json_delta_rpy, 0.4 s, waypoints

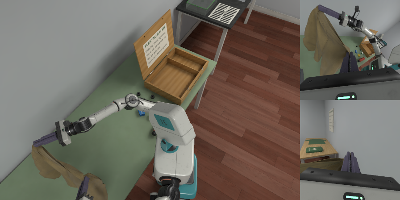R 753 117 537, 87 49 -12, 49 -87 -1, 4. L 452 266 535, 15 -88 -46, -66 -43 61, 3. Base. Camera 118 539 1621, 7 -58 -81, -99 -12 0

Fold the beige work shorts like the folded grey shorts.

{"right": {"position": {"x": 3.2, "y": -3.4, "z": -3.1}, "rotation": {"roll": -0.3, "pitch": 0.0, "yaw": -0.9}, "grip": 0.00}, "left": {"position": {"x": -1.0, "y": 1.6, "z": -1.5}, "rotation": {"roll": -0.1, "pitch": -0.1, "yaw": -0.3}, "grip": 0.00}, "base": {"forward": 0.0, "left": -0.1, "turn_left": 0.0}}
